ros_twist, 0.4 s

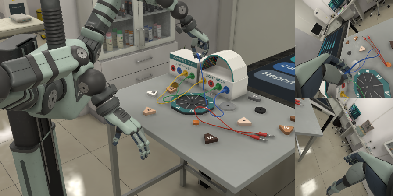R 377 -303 201, 0 0 -100, 95 -30 0, 81, tips 13 -10 103, 18 89 104, 3 90 105, -11 90 102. L 522 287 256, -8 1 -100, -99 -12 8, 7, tips 13 -27 104, 19 -46 105, 5 -49 105, -9 -35 47. Base. Camera 579 -1019 718, -19 87 -45, 98 19 -3

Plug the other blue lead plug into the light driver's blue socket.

right_twist: {linear: {x: 0.000, y: 0.001, z: 0.000}, angular: {x: 0.00, y: 0.00, z: 0.00}}
right_gripper: {position: 0.081}
right_thumb: {thumb_x: 0.000, thumb_y: 0.000, thumb_z: 0.000}
right_index: {index_x: 0.000, index_y: 0.000, index_z: 0.000}
right_middle: {middle_x: 0.000, middle_y: 0.000, middle_z: 0.000}
right_ring: {ring_x: 0.000, ring_y: 0.000, ring_z: 0.000}
left_twist: {linear: {x: -0.088, y: 0.213, z: -0.037}, angular: {x: -0.01, y: 0.03, z: -0.55}}
left_gripper: {position: 0.000}
left_thumb: {thumb_x: 0.000, thumb_y: 0.000, thumb_z: 0.000}
left_index: {index_x: 0.000, index_y: 0.000, index_z: 0.000}
left_middle: {middle_x: 0.000, middle_y: 0.000, middle_z: 0.000}
left_ring: {ring_x: 0.000, ring_y: 0.000, ring_z: 0.000}
cmd_vel: {linear: {x: 0.000, y: 0.000}, angular: {z: 0.000}}
